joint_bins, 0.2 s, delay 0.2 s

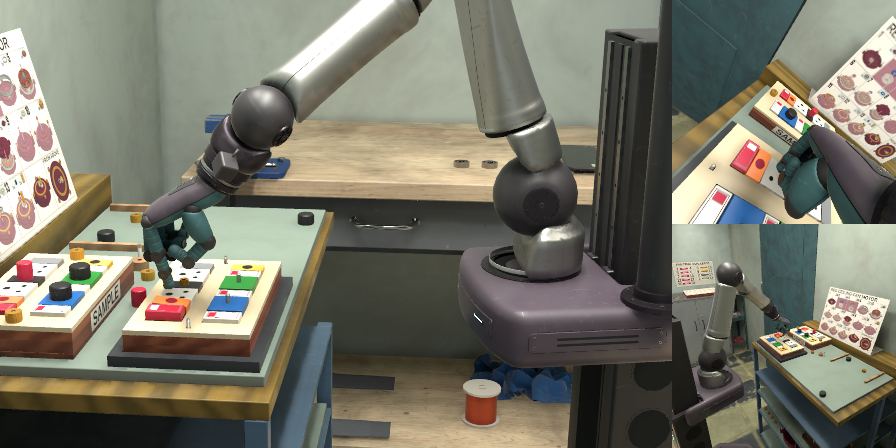R joints 8 19 27 107 -52 32 67, 556 93 88, 0 0 -100, 98 -21 0, 0, tips 21 45 80, 16 54 126, 6 44 74, -10 40 67, -22 39 60. Torso joints 623. Base. Camera 510 1387 547, -12 -95 -29, -99 12 0

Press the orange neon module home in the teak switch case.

125 131 125 130 122 125 135 0 128 128 128 128 128 128 128 128 128 128 128 128 128 128 128 128 128 128 128
